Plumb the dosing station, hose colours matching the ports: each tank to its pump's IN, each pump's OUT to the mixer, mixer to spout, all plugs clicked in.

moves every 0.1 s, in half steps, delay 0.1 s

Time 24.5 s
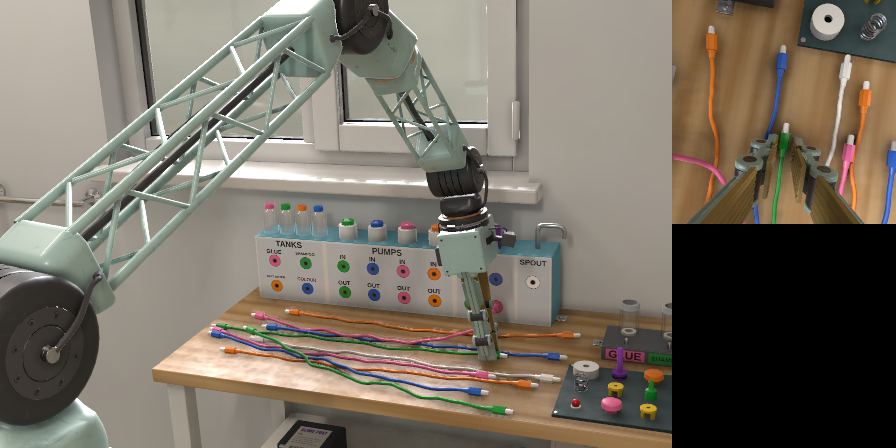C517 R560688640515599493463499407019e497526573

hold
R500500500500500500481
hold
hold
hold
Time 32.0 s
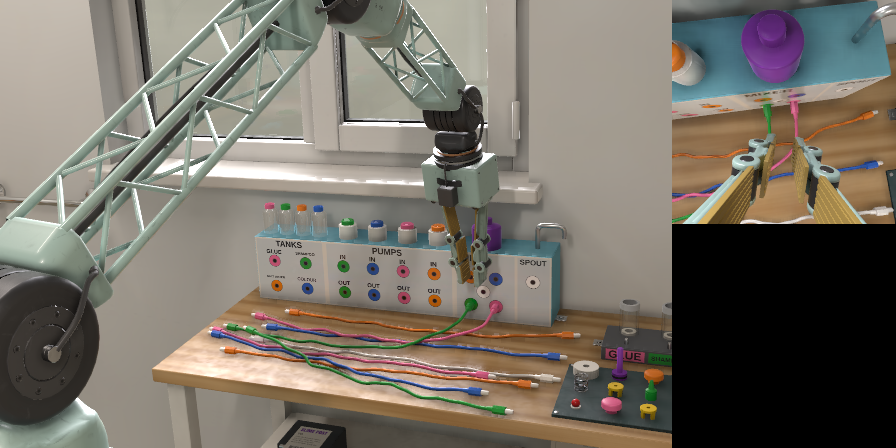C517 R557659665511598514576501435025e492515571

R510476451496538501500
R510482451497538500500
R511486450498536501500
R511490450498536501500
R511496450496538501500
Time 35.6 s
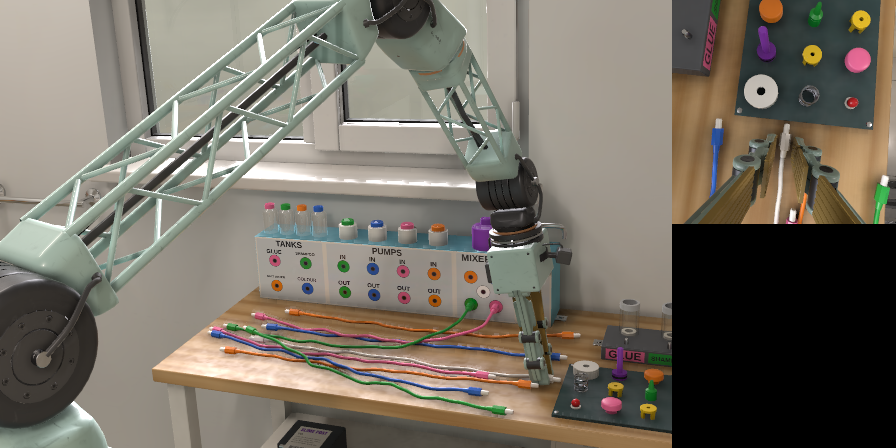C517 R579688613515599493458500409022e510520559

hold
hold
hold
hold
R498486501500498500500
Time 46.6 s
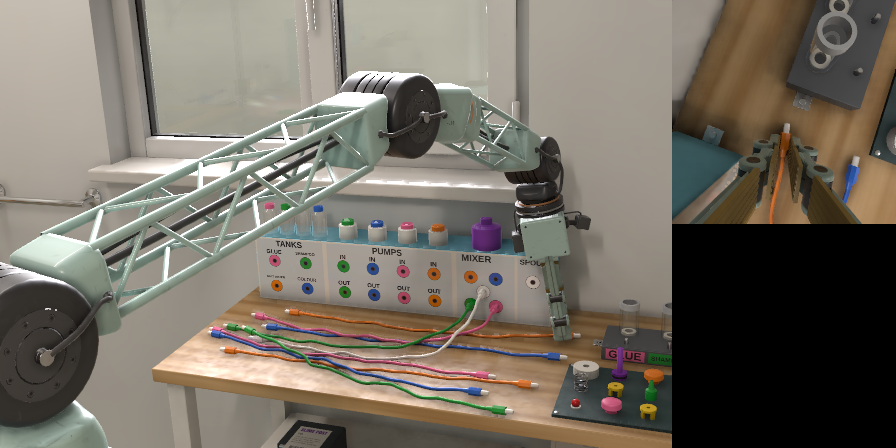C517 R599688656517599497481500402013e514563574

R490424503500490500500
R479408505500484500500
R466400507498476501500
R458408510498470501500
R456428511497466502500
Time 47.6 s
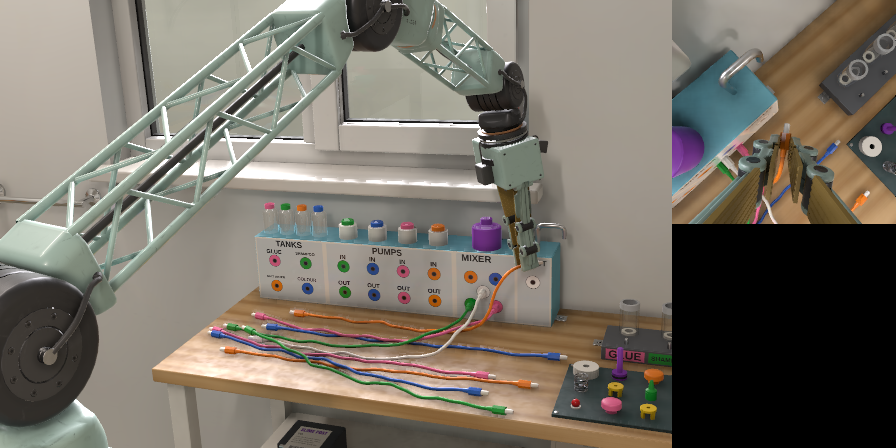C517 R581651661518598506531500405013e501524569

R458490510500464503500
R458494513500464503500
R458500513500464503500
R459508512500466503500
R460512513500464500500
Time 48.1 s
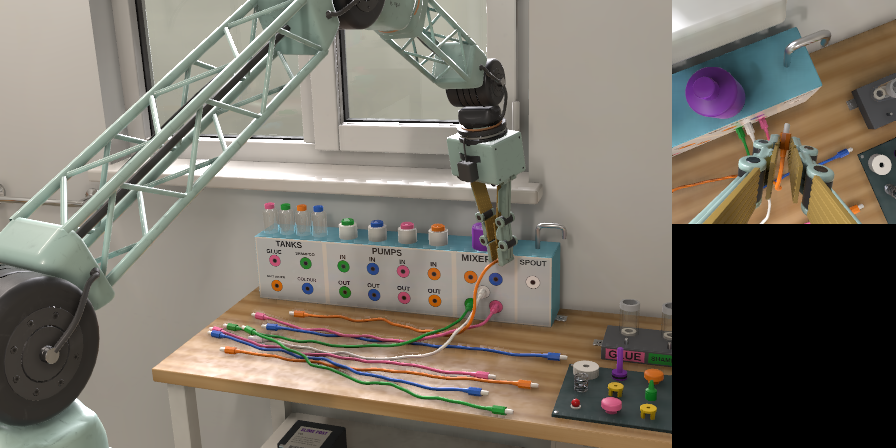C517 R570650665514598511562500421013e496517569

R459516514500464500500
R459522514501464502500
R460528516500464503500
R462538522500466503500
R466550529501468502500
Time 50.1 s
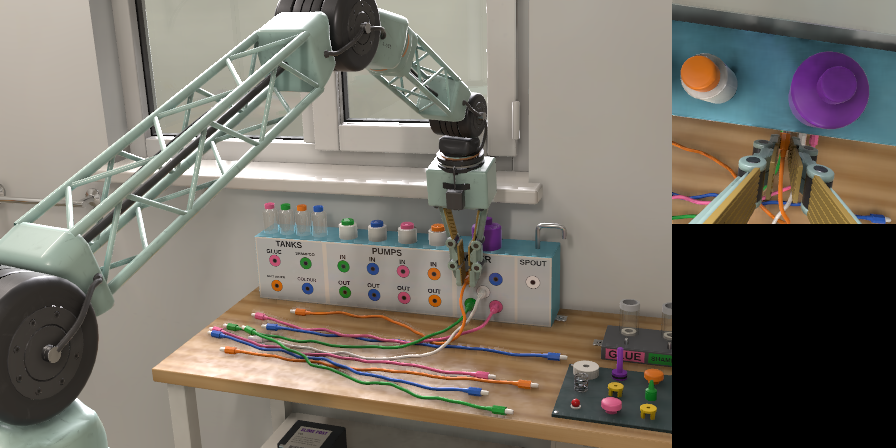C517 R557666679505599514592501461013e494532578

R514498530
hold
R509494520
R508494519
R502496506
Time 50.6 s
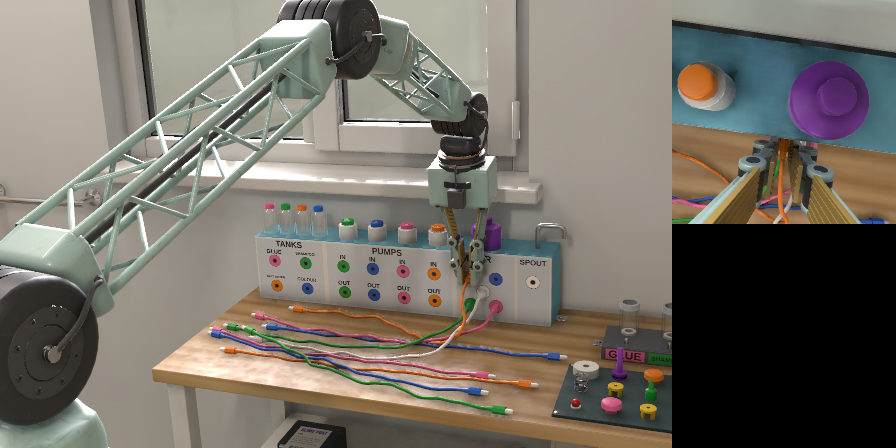C517 R558666681505599513592500461013e494535579

R497500492
R496500491503500498500
hold
hold
hold
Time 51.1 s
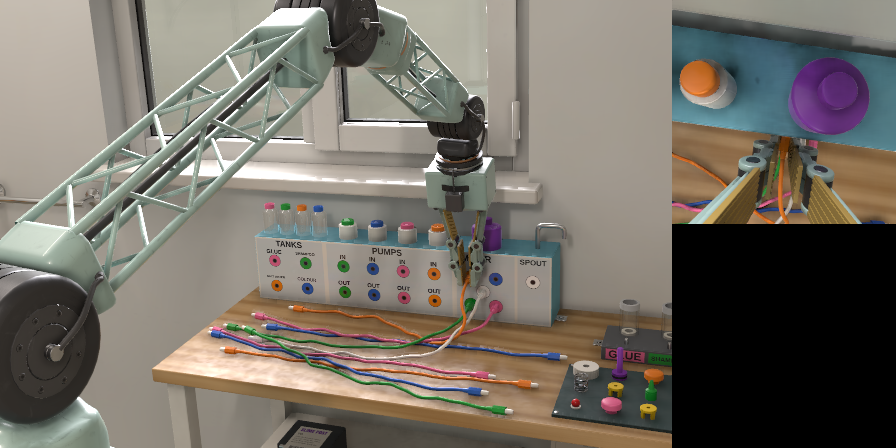C517 R557666681507598516592500461013e493530578

hold
hold
hold
R497496492498500501510
hold
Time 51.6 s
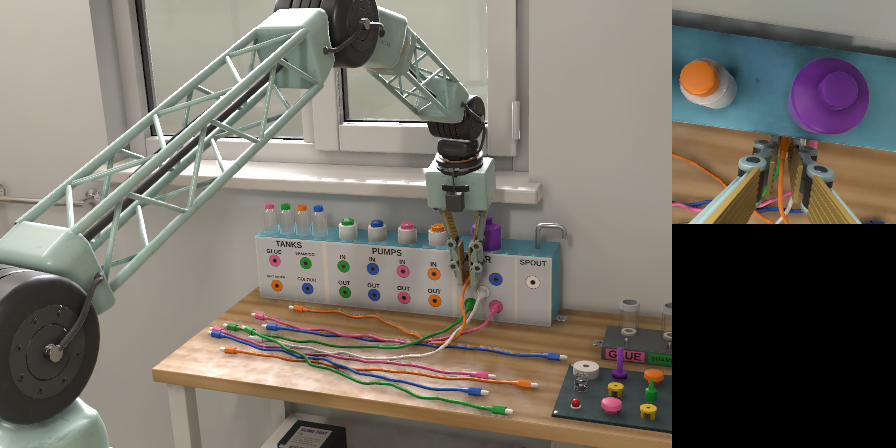C517 R557666681507598517592500461013e493531578

hold
R497494492
hold
R499494498
R497476490500502500500
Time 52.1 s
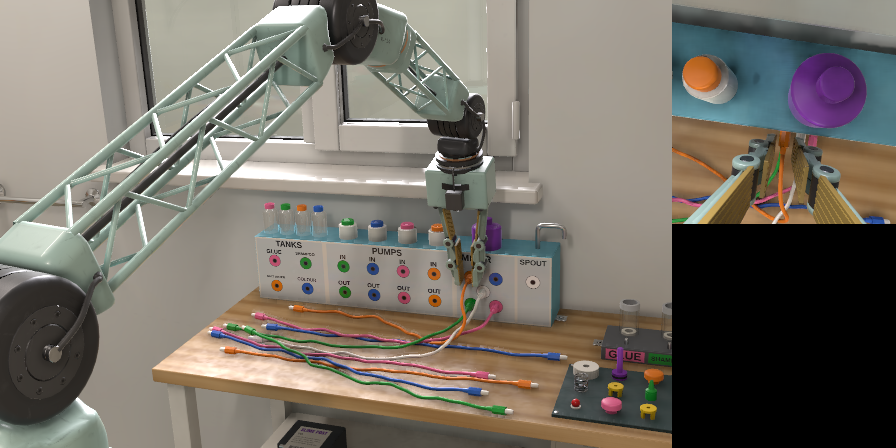C517 R557665680507598516592500461023e493529577

R497456478500508500500
R502448464498518501500
R508454455498528501500
R513470456498534501500
R514482461498536501537
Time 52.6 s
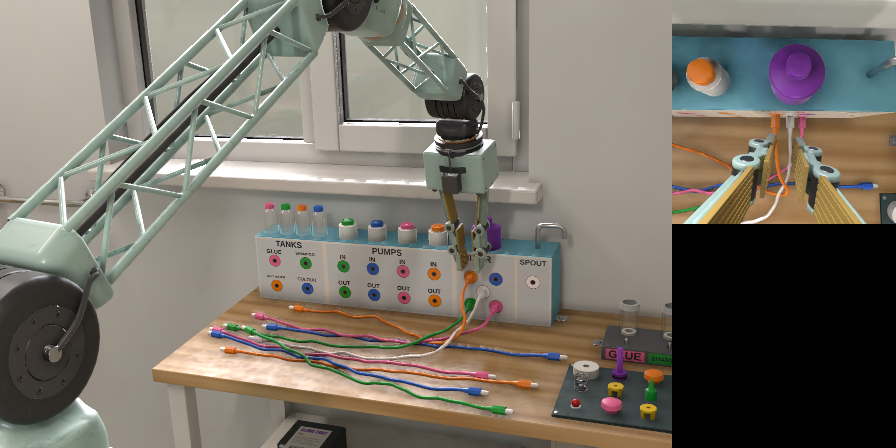C517 R558654671510598515584500446023e492517572

R516494467498536501500
R514496468498536501500
R516498471497534500500
R516500471497534500500
R515500472498536501500
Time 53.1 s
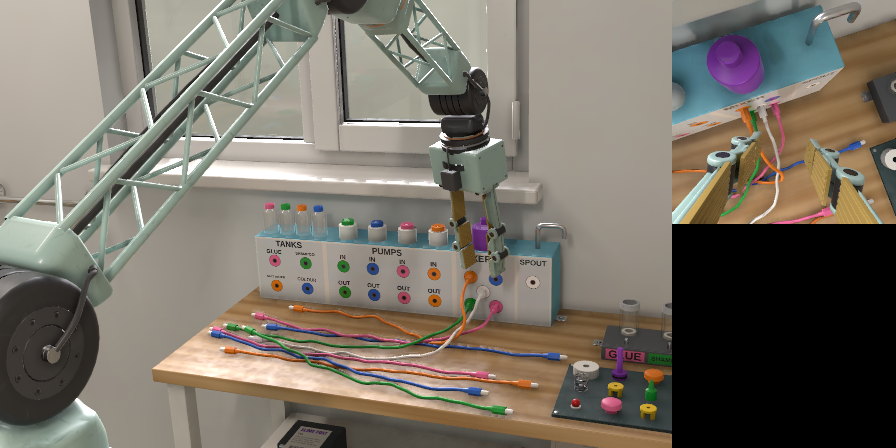C517 R562653662514598511561501421060e492511568

R515498472498536501500
R516502474497534500500
R516504474499534498500
R516508471499534498500
R516508471500534500500
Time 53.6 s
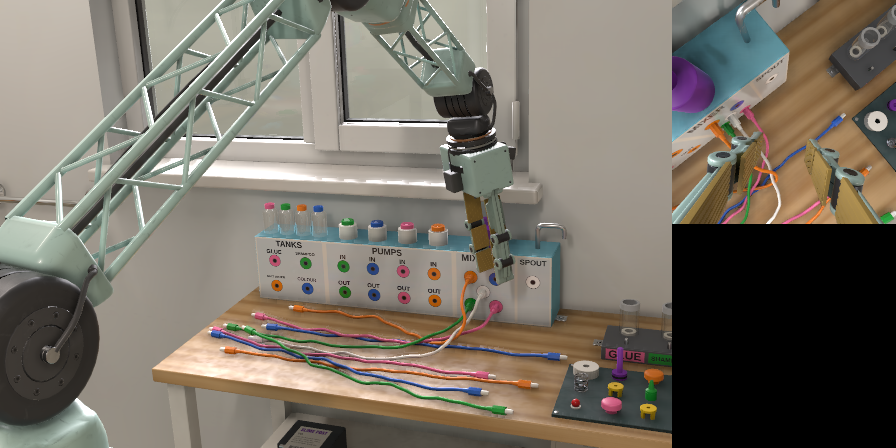C517 R566653655516598506531501405060e493510567

R516512471498536501500
R516514471497536500500
R518518473497534500500
R519520472499534498500
R522528469500534500500
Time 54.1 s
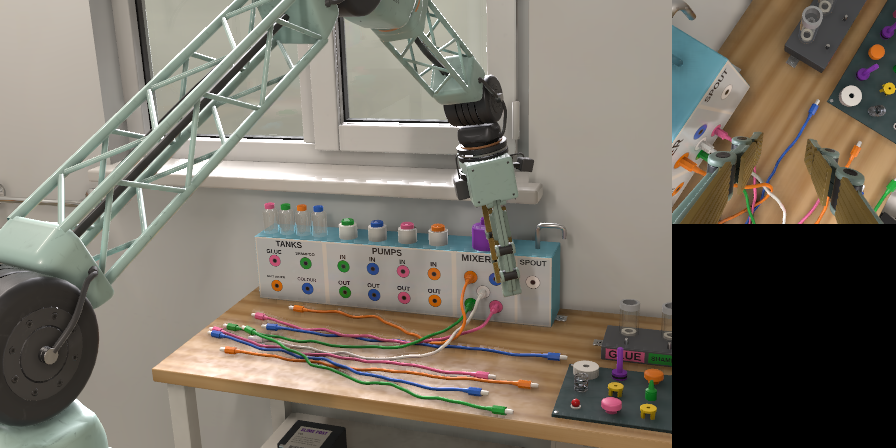C517 R571657647517599500498500400060e496512566

R521534468500534500500
R526542467500532500500
R527544469499528498500
R525542477499520498500
R517534486500510500500
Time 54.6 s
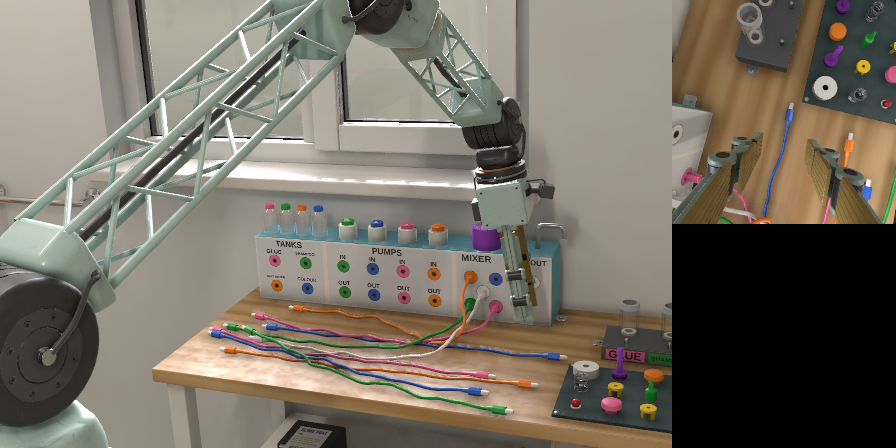C517 R578667638516599495468500405060e502518565

R510518493500504500500
hold
hold
hold
R506516498500500500462
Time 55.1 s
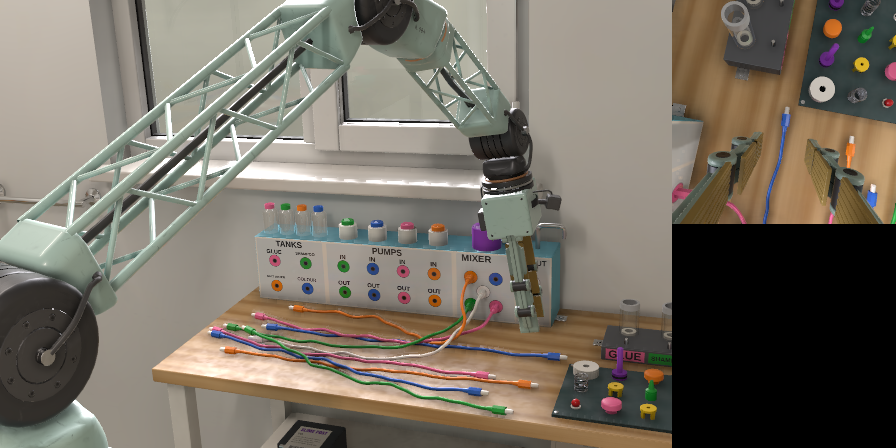C517 R580671637516599494465500406060e504522566

R512532496
R520550493
R524554493
R523550494
R518542495
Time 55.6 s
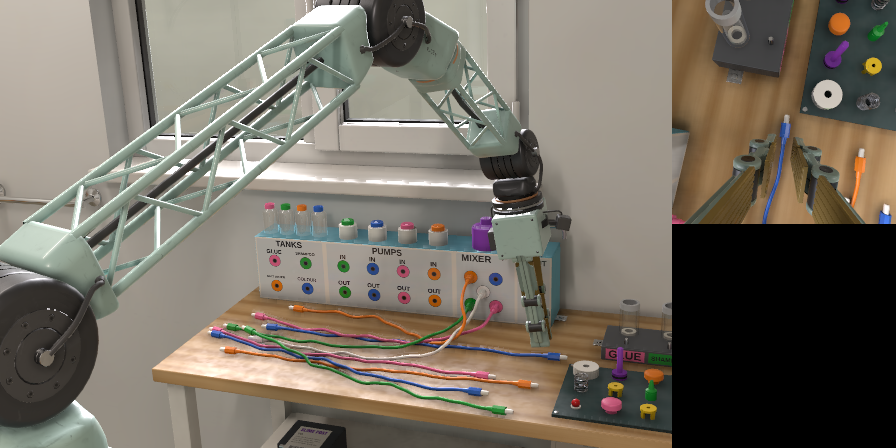C517 R584682635515599494465499406022e508530566

R512528496
R509520496
R503510498
hold
R500500500
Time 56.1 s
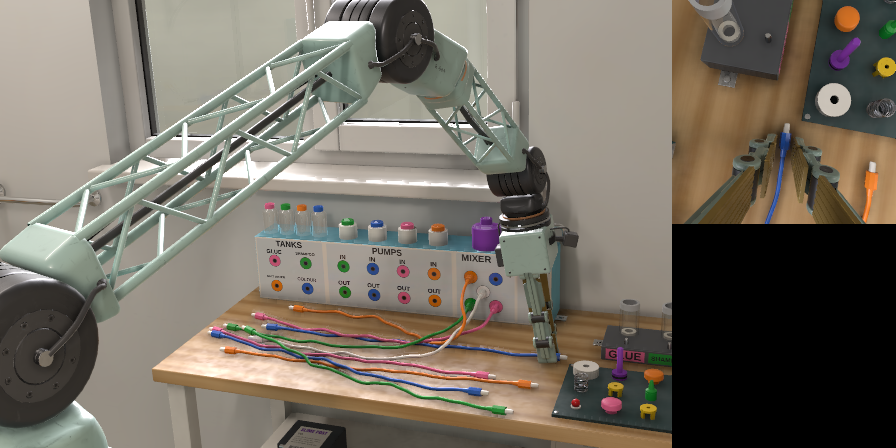C517 R587688634516599494465500406022e511535567

hold
R500500500500500500478
hold
hold
hold
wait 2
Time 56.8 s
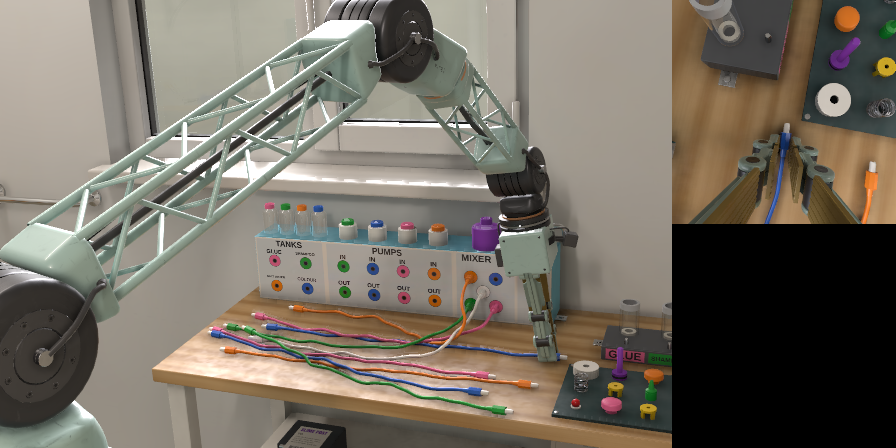C517 R587688634516599494465500406013e511535567

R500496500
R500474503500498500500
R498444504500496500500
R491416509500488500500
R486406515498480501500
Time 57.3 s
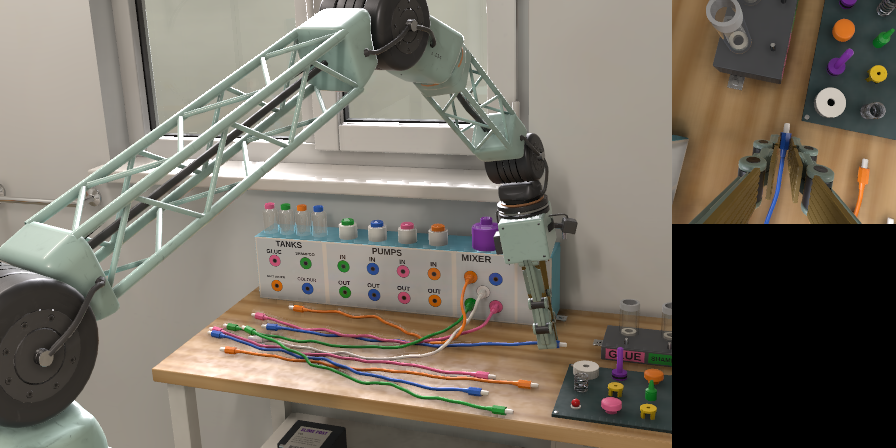C517 R586679635516599495468501405013e510531566

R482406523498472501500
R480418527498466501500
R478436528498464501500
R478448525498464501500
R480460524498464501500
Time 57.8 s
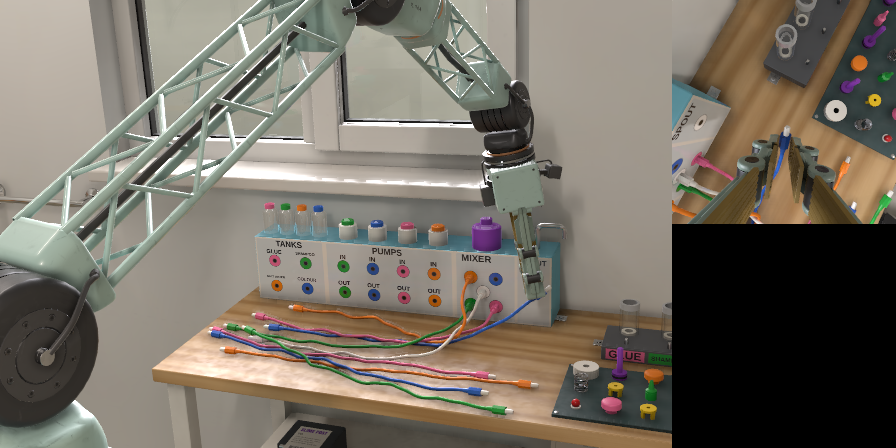C517 R581657642517598500497500400015e502515563

R482468523500464500500
R483478524501464502500
R482482523501464502500
R483488522501464502500
R483492522500464500500
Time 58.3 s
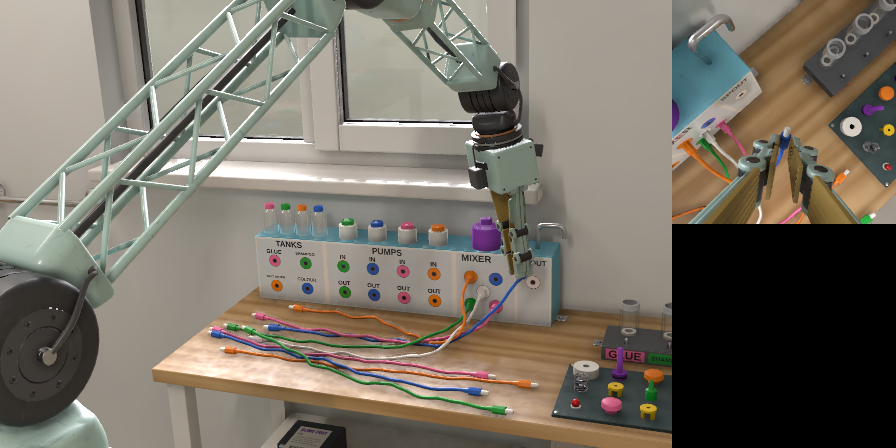C517 R576650648516599505532500405013e498510562

R485498523500464500500
R485502523501464502500
R485508523501464502500
R485512523501464502500
R483516524500464500500
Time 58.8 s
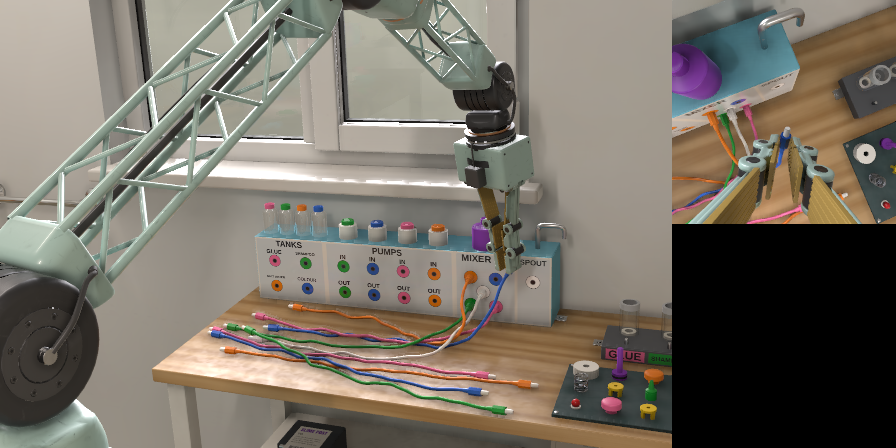C517 R572650654513599510563500422013e497510563

R484520526503464500500
R484526529503462500500
R484530533501464502500
R486540539501466502500
R493548542502470499500
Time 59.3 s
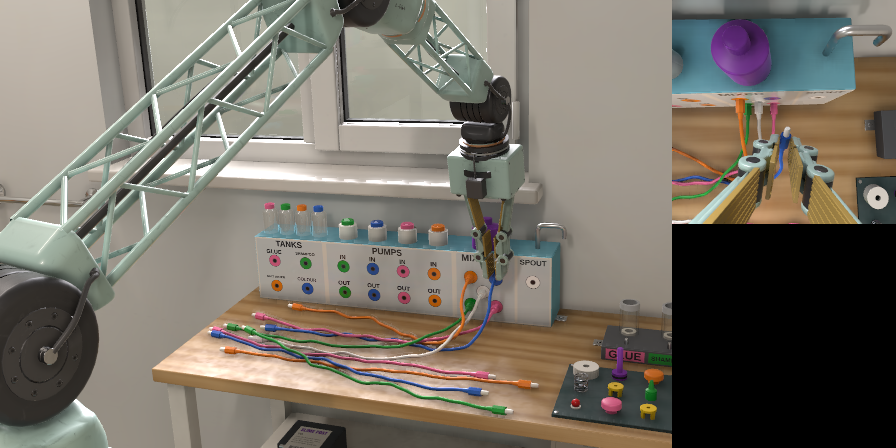C517 R567657663508599514586500449013e498516567

R499544537503480500500
R502534530503490500500
R504518517
R502506506
hold
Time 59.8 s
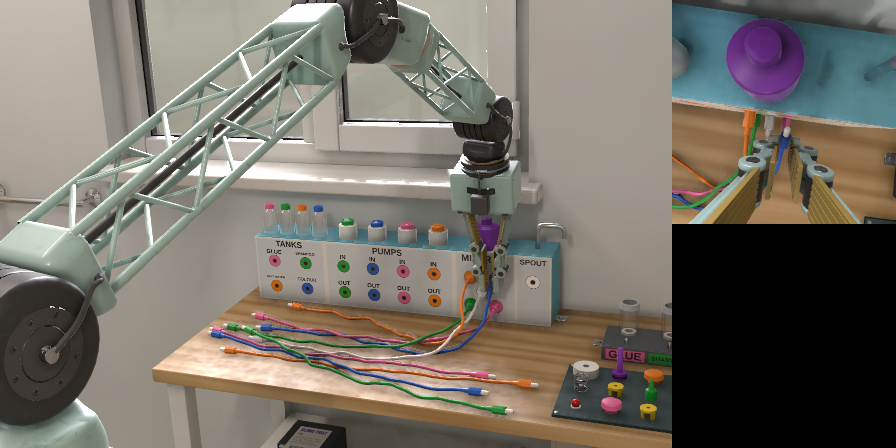C517 R567666670506599515592500461013e500529573

hold
hold
hold
R502500506498500501500
R505500514496498501500
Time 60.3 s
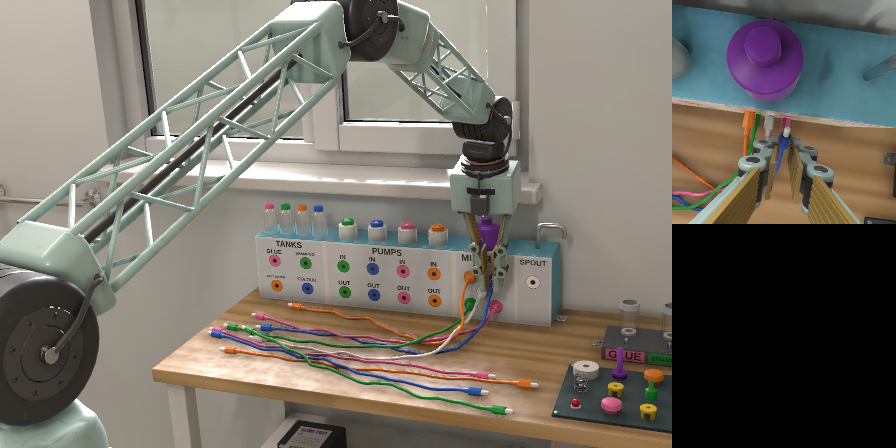C517 R567666670506599516592500460013e500528572

R508500519
R509500520
R509500520
R509500523
R511496529506500498500
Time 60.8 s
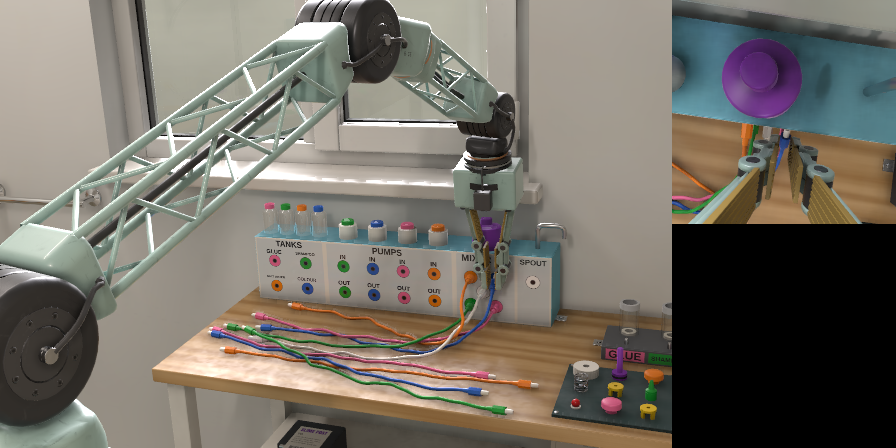C517 R569666674505599512592500461013e501536575

R512490531
R511486526
hold
R509492523
R509492520
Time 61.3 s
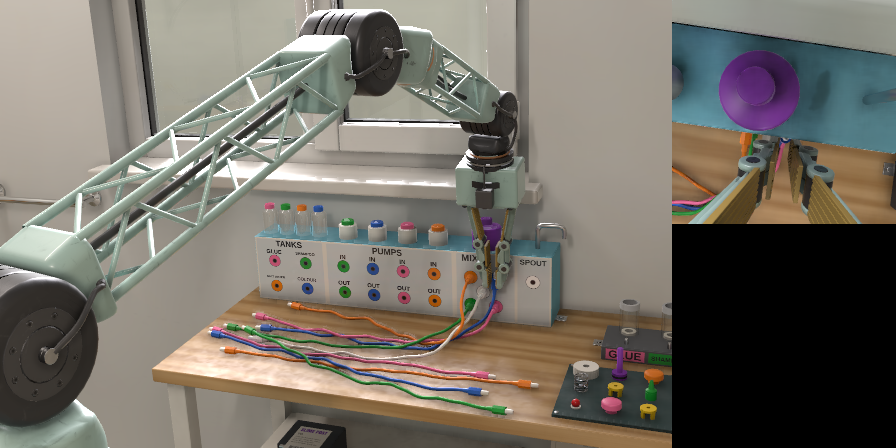C517 R569666675504599511592501461013e501541577

R503494508
R497498495507500495500
R495498493503500498500
hold
hold
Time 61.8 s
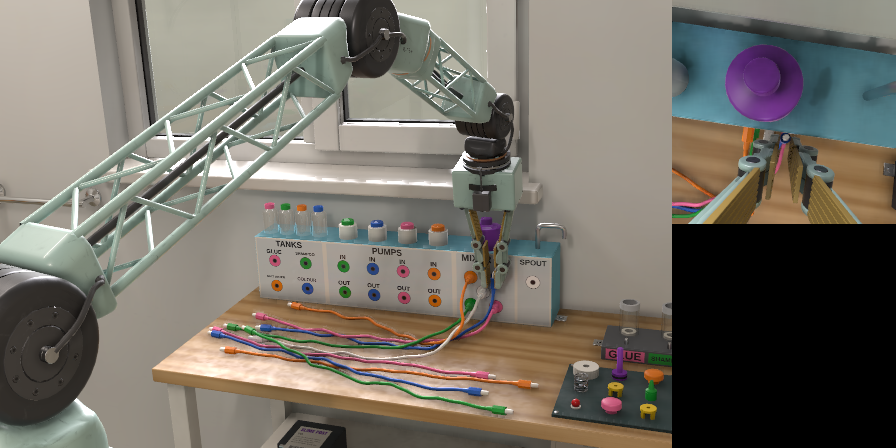C517 R569666675506599515592500461013e500534575

hold
hold
hold
R502500499
hold
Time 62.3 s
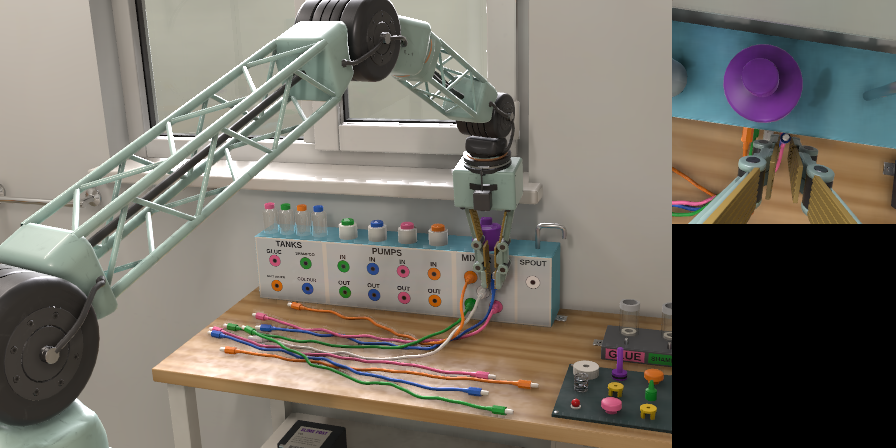C517 R569666675506599514592500461013e501535575

R502500499
hold
hold
R500500500500500500510
R500500500500500500507
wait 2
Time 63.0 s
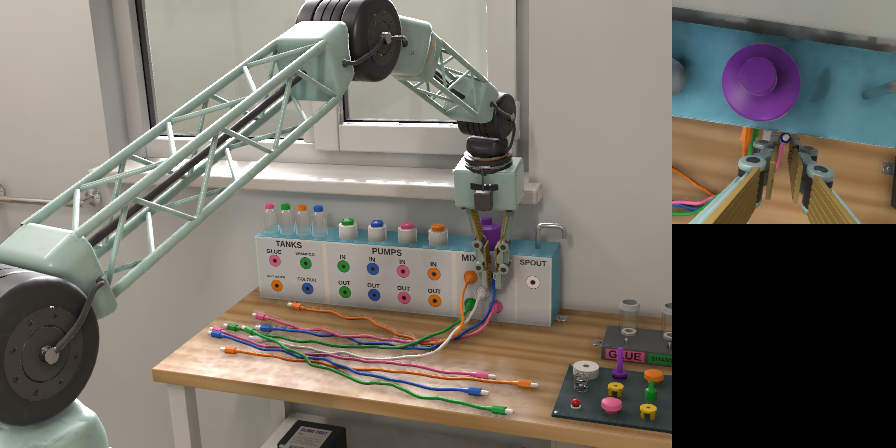C517 R569666674505599514592500461016e501535575

R498500497
R491506480503500498500
R483510463505500497500
R486506470
hold
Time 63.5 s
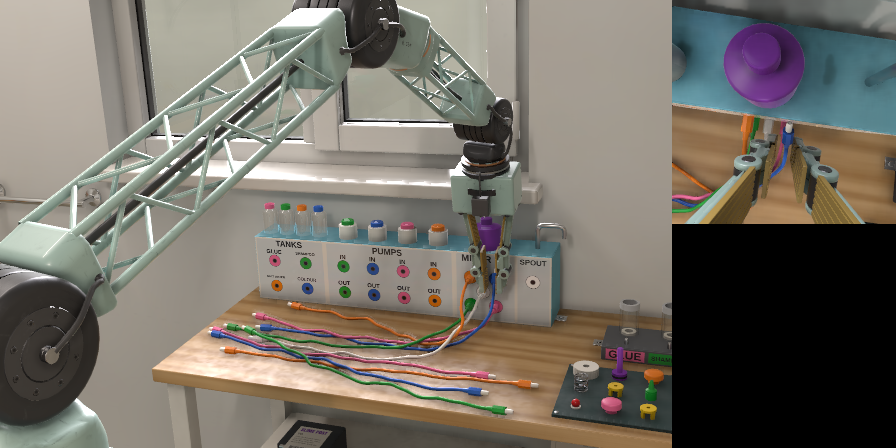C517 R567667670507598516592500461020e500529573

hold
hold
hold
R500500500500500500480
R500500500
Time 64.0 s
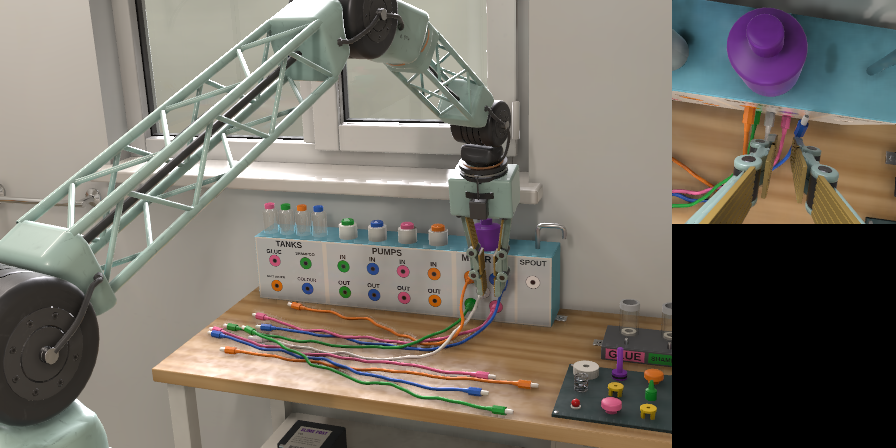C517 R567667669507598516592500461020e500527572

hold
hold
hold
hold
R501500502
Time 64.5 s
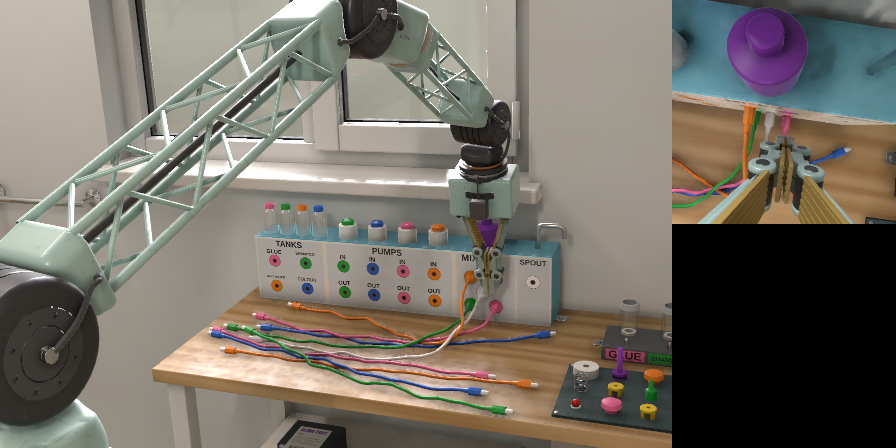C517 R567667669507598516592500461000e500527572

R504498509
R507496517
R507496520
R507498517
R505498511
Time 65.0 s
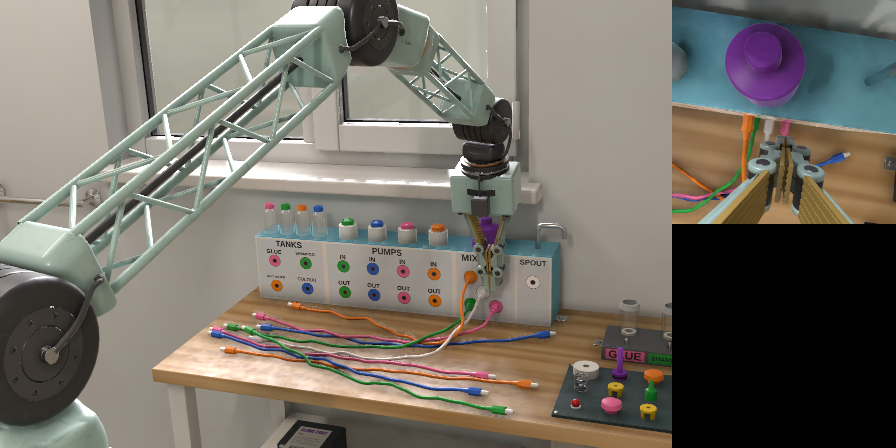C517 R568667672507599516592500461000e500530573

R504500509
R502500506
R501500502
hold
R499498498
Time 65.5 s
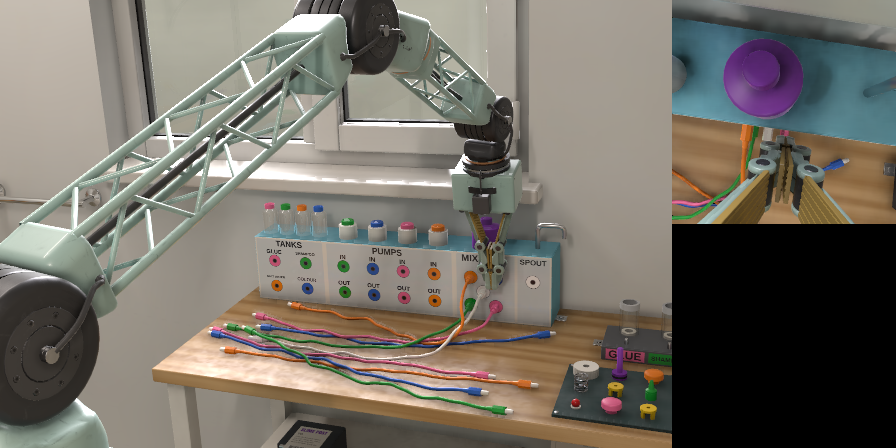C517 R569666674507598516592500461000e500533574

R494502487
R490504475
R492502479
hold
hold
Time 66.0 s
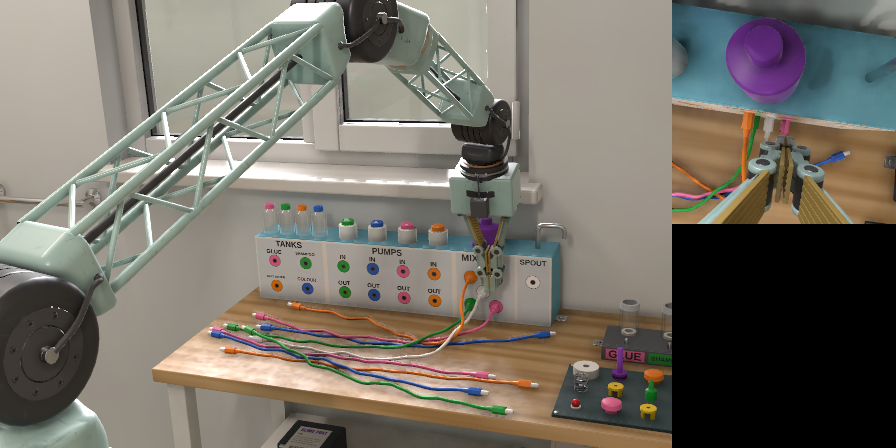C517 R567667670507598517592500461000e500528572

hold
hold
hold
R498502501
hold
R500500503
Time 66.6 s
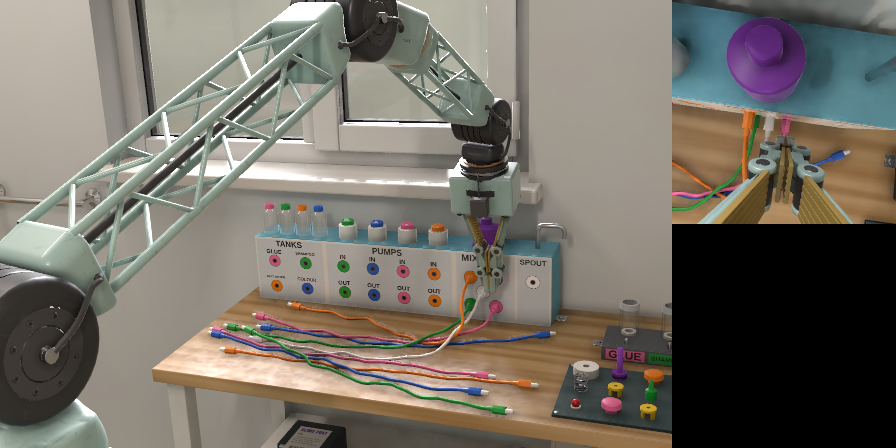C517 R567667670507598516592500461000e500528573

hold
hold
hold
R497474490500502500523
R497448478500508500500
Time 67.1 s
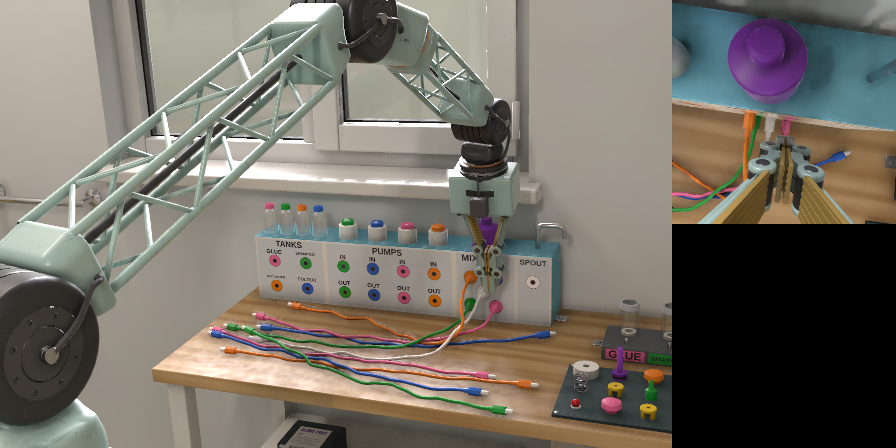C517 R567667671507598516592500461000e500529573

R499434471501520502500
R506446471500530503500
R512466475498536501500
R512482482498538501537
R514492488497538500500
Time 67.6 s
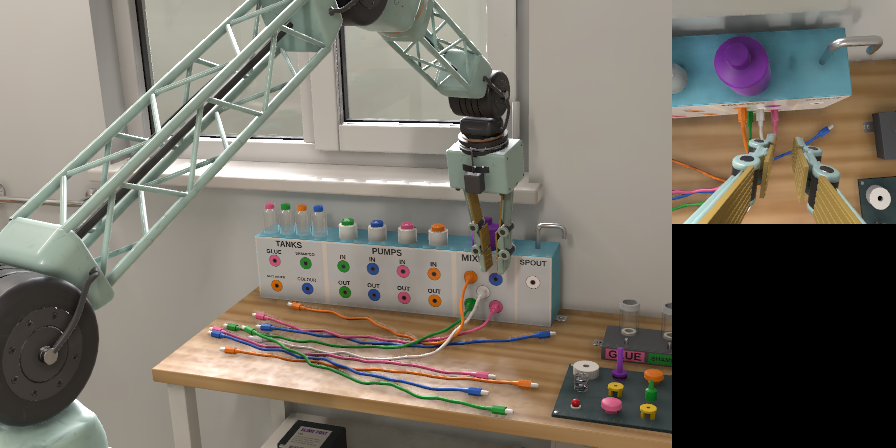C517 R568653663510598515580501440026e497515567

R514496488497538500500
R512500489498538501500
R515506490500538500500
R515512490499538498500
R512518489499538498500
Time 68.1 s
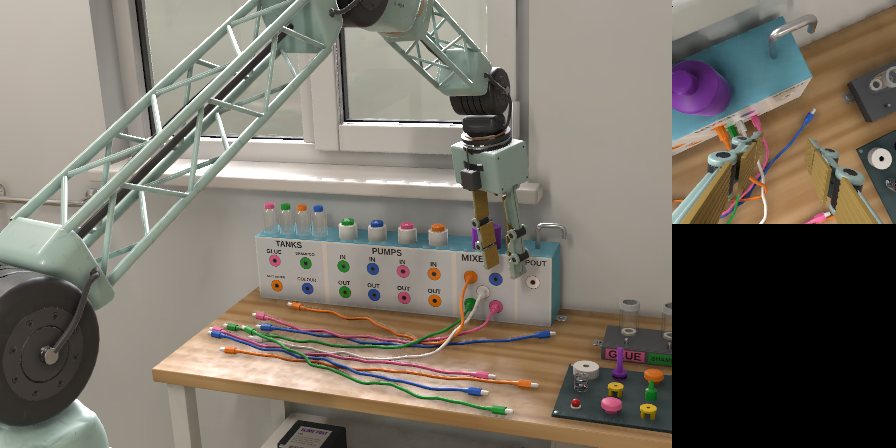C517 R572653660514598510552501415060e497516567

R514526488499536498500
R516536488500536500500
R522550489500536500500
R525558490500532500500
R524556493499522498500
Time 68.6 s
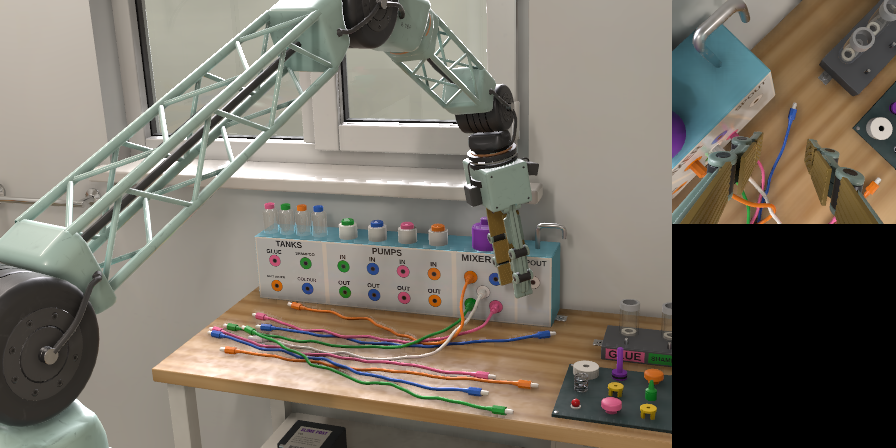C517 R577665657516599503517500401060e501527571

R520542498499510498500
R510522500
R504506499502500499500
hold
hold
